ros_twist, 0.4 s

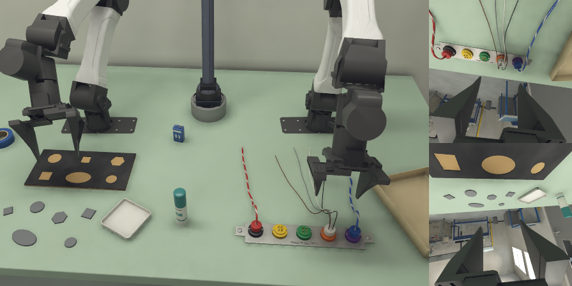R 294 -316 113, 73 18 -66, -25 97 -1, 75. L 394 256 111, 43 -3 -90, 10 99 2, 75. Camera 898 21 699, -74 0 -67, 0 100 0

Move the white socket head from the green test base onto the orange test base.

right_twist: {linear: {x: 0.000, y: 0.000, z: 0.000}, angular: {x: 0.00, y: 0.00, z: 0.00}}
right_gripper: {position: 0.075}
left_twist: {linear: {x: -0.007, y: 0.001, z: 0.000}, angular: {x: 0.00, y: 0.02, z: 0.00}}
left_gripper: {position: 0.075}
